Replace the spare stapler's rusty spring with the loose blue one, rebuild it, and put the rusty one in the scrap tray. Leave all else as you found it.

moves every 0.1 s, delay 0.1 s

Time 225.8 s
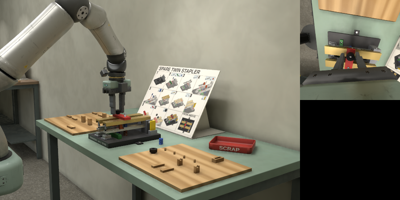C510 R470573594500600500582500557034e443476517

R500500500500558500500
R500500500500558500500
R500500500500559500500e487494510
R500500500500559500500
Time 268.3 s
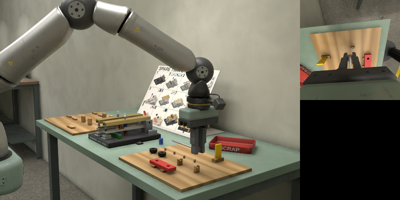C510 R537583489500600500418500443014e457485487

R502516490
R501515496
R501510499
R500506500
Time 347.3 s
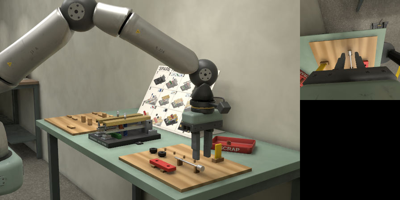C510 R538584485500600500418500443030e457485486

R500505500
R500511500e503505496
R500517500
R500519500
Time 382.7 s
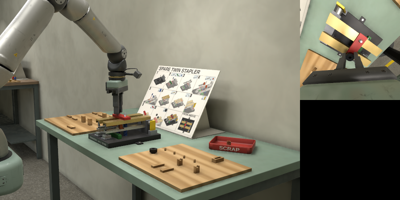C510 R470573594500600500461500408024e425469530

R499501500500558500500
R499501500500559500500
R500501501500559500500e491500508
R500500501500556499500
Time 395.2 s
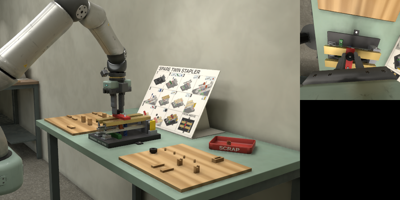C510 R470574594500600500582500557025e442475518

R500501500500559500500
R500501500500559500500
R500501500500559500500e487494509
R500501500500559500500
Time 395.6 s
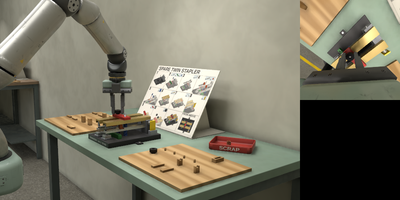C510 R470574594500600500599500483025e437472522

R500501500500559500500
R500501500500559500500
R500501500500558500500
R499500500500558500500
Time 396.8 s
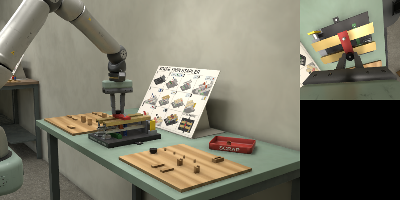C510 R470574594500600500404500473024e420469535

R500500500500547500500
R500500500500534500500
R500500500500518500500
hold
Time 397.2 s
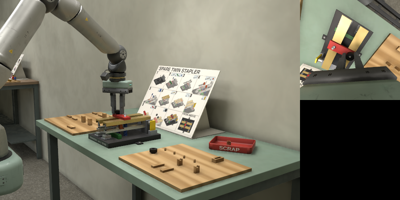C510 R470574594500600500409500542024e416469538

hold
R500500500500500500510
hold
hold
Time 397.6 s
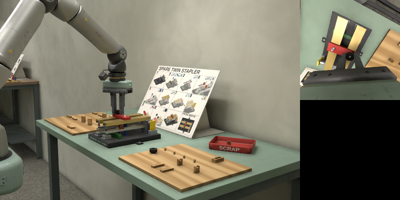C510 R470574594500600500411500546034e416469538

hold
R500500500500497500500
R500500500500487500500
R500500500500474500500
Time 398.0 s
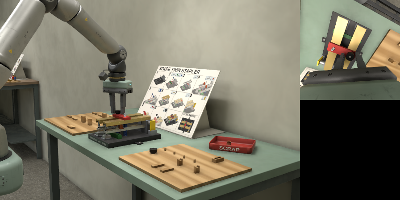C510 R470574594500600500411500545034e416469538

R500500500500459500500
R500500499500448500500
R500500500500443500500
R500500500500441500500
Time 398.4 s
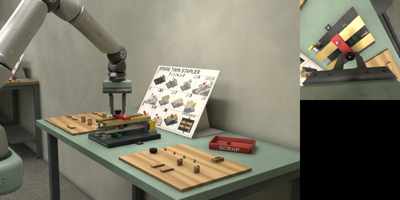C510 R470574594500600500402500478034e420469535

R500500500500441500500e515501488
R500500500500441500500
R500500500500441500500
R500501500499442500500
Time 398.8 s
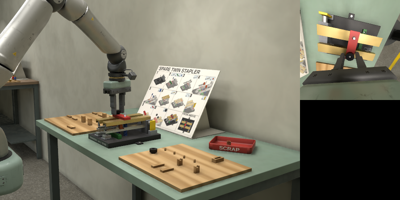C510 R470574594500600500457500410034e426469530

R500501500499441500500
R500500500500441501500
R500500499500442501500
R500500500500442500500e515505488
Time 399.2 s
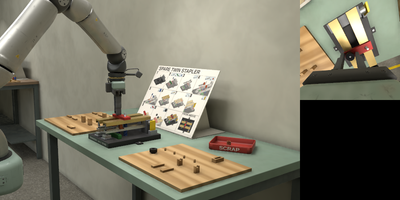C510 R470574594500600500544500410034e431470526

R500500501500441500500
R500500500500441500500
R500500500500441500500
R500500500500441500500
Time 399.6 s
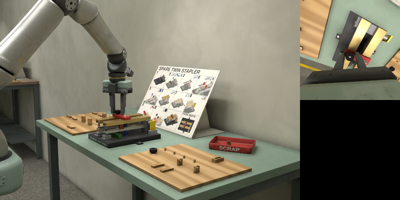C510 R470574594500600500598500478034e438473521

R500501500499441500500
R500500500499441500500e518510489
R500500500500441500500
R501500499500442500500
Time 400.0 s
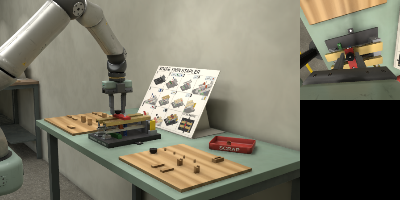C510 R470574594500600500578500563034e445477516

R500500500500442500500
R500500500500441501500
R500501500500441500500e518516489
R500501500500443500500
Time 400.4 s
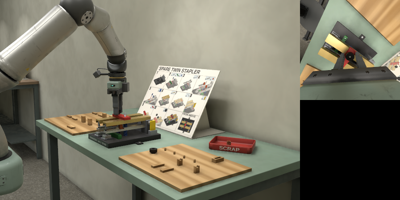C510 R470574594500600500511500599034e450481513

R500500500500454500500
R500500500500467500466
R499500500500482500500
hold
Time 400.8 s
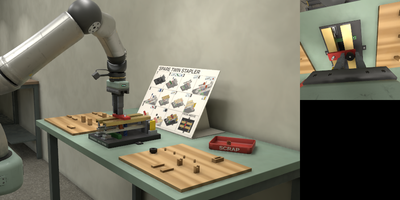C510 R470574594500600500444500583026e456486510

hold
R500500500500503500500
R500500500500513500500
R500500500500526500500
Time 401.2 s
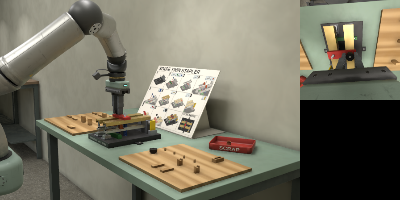C510 R470574594500600500443500582025e455486510

R500501500500541500500
R500501500500553500500e488489507
R500501500500558500500
R500501500500558500500
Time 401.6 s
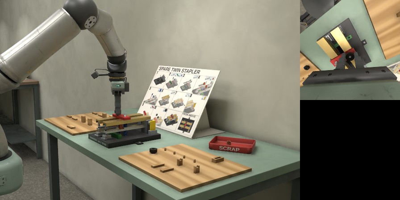C510 R470574594500600500496500600025e452482512

R500501500500559500500
R500501500500559500500
R500501500500558500500
R500501500500559499500e486491510
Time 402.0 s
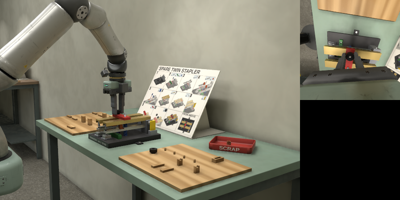C510 R470574594500600500575500566025e444477517

R500501500500559499500
R500501500500559500500
R500501500500559500500
R500501500500559500500
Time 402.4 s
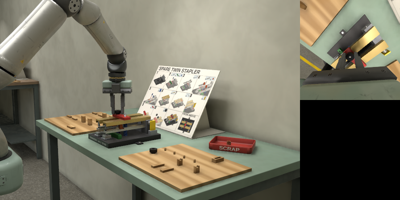C510 R470574594500600500596500472025e436472522

R500501500500559500500
R500501500500558500500
R500501500500558500500e488497509
R500501500500559500500
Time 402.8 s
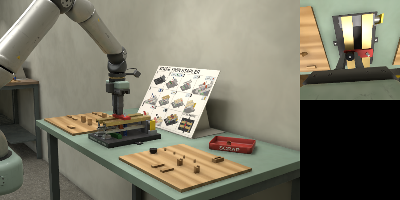C510 R470574594500600500548500412025e431470526

R500501500500559500500
R500501500500559500500
R500501500500559500500
R500501500500559500500
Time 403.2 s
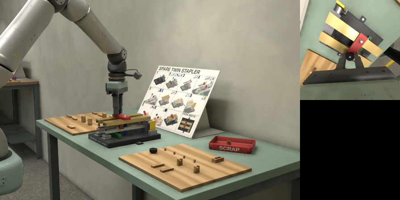C510 R470574594500600500461500408025e425469531

R500501500500559500500e490499509
R500501500500559500500
R500501500499559500500
R500500500499557500500
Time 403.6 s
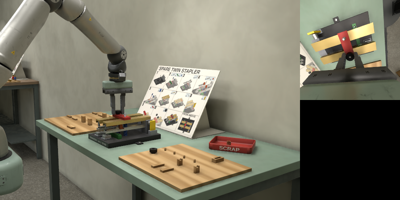C510 R470574594500600500401500484025e419469536

R500500500500546500500
R500500500500533500500
R500500500500518500500
hold
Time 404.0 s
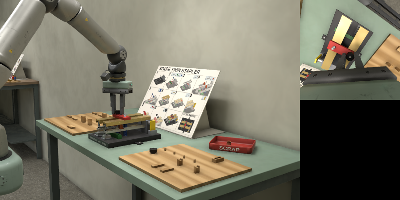C510 R470574594500600500409500541025e416469539

hold
R500500500500500500510
R500500500500500500509
hold
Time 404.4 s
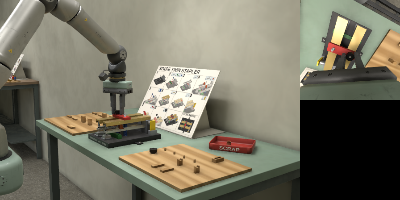C510 R470574594500600500411500546035e416469539

hold
R500500500500498500500
R500500500500487500500
R500500500500474500500
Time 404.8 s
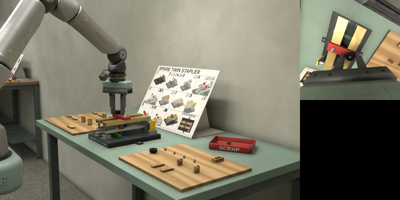C510 R470574594500600500408500538034e416469539

R500500500500459500500e510499491
R500500500500448500500
R501500500500443500500
R500500500500441500500
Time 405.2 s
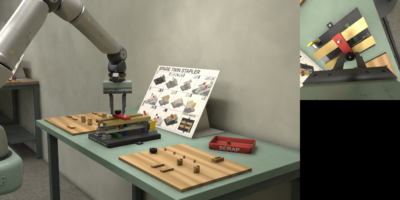C510 R470574594500600500403500478034e419469536

R500500500500441500500
R500500500500442500500
R500501500500442500500e515502488
R500500500500441500500
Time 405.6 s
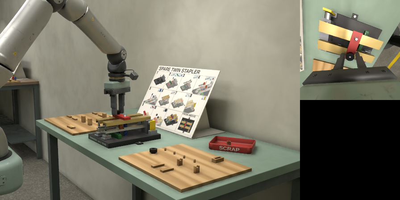C510 R470574594501600500456500410034e424469532

R500500499500441500500
R499500500499441500500
R500501500499442501500
R500501500500442501500
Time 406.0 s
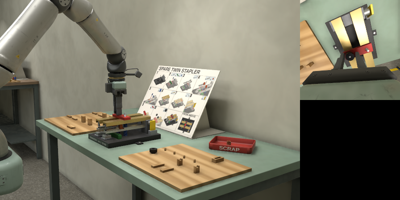C510 R470574594500600500553500415034e432470526

R500500500500441500500
R500500500500443500500e515507488
R500500500500454500500
R501500500500467500466
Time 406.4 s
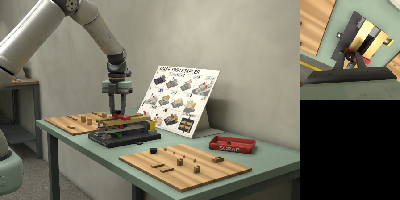C510 R470574594500600500596500474034e436472522

R499500501500482500500
hold
hold
R500500500500503500500
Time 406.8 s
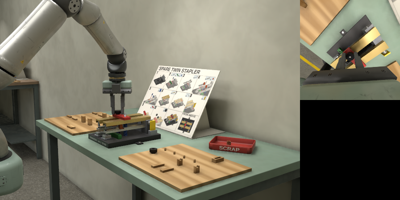C510 R470574594500600500600500496025e439473520

R500500500500513500500
R500500500500525500500
R500501500500541500500
R500501500500553500500
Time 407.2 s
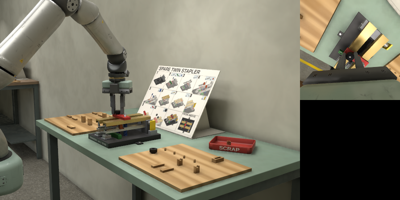C510 R470574594500600500591500460025e436472523

R500501500500558500500
R500501500500558500500e489496509
R500501500500559500500
R500501500500559500500
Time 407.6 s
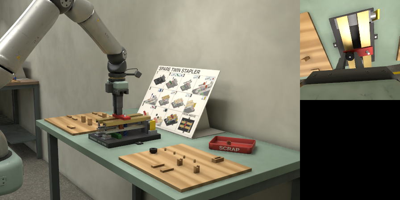C510 R470574594500600500527500404025e430470527

R500501500500559500500
R500501500500558500500
R500501500500559499500
R500501500500559500500
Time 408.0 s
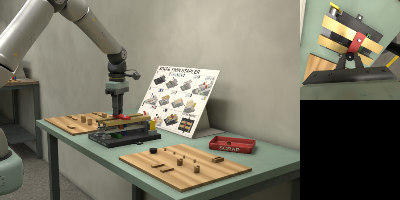C510 R470574594500600500442500419025e424469532

R500501500500559500500e490500508
R500501500500559500500
R500501500500560500500
R500500500500485500500
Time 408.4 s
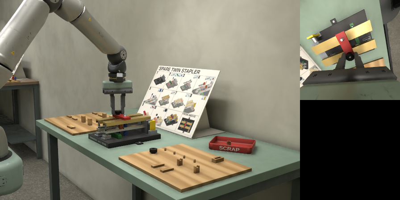C510 R470574594500600500402500482026e420469535

hold
hold
hold
hold
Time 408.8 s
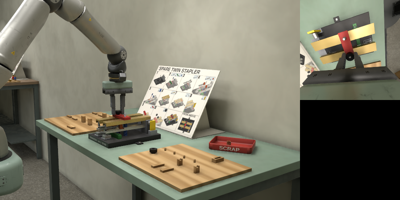C510 R470574594500600500408500460025e421469534

R500500500500499500511
hold
hold
hold
R500498500
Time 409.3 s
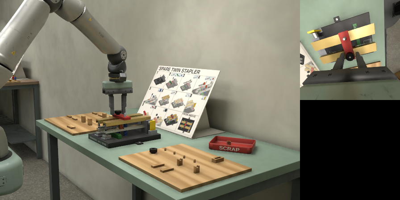C510 R470574594500600500409500459036e421469534

R500492500
R500486500500499500500
R502480497500497500500
R505480492500493500503
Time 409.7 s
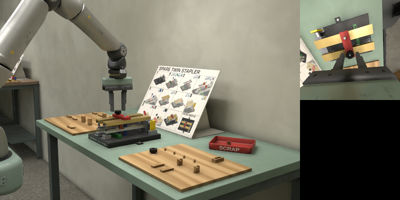C510 R470569594500600500410500457036e420467532

R509486485500486500500
R513495479500479500500
R517502472500473500500
R519507468500469500500
